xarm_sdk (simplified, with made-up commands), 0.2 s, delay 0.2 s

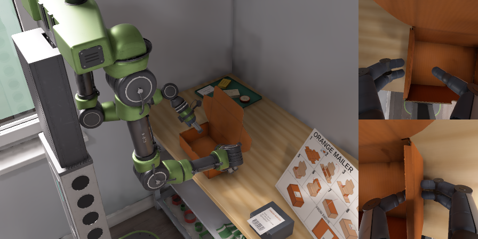R 502 -112 28, 32 26 -91, 8 -96 -25, 6, tips 0 -11 125, 12 12 128, -12 12 129. L 478 94 109, 41 6 -91, 2 -100 -6, 50, tips 0 34 131, 12 -33 132, -12 -33 132. Base. Camera -287 -1188 1296, 37 70 -60, 86 -51 -6
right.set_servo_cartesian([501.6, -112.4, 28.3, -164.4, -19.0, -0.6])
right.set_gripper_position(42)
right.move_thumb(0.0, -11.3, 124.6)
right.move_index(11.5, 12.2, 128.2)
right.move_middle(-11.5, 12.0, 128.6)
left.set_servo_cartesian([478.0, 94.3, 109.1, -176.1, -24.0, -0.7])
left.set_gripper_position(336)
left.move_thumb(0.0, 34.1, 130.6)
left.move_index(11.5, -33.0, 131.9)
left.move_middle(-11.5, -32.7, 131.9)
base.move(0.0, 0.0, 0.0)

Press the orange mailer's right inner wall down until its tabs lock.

right.set_servo_cartesian([502.0, -111.4, 23.4, -164.1, -18.7, -0.5])
right.set_gripper_position(1)
right.move_thumb(0.0, -0.4, 117.9)
right.move_index(11.5, 4.1, 127.0)
right.move_middle(-11.5, 2.9, 123.6)
left.set_servo_cartesian([454.4, 46.9, 142.8, -170.1, -12.3, -0.3])
left.set_gripper_position(341)
left.move_thumb(0.0, 34.3, 130.7)
left.move_index(11.5, -33.4, 132.3)
left.move_middle(-11.5, -33.1, 131.7)
base.move(-0.1, 0.0, 0.0)
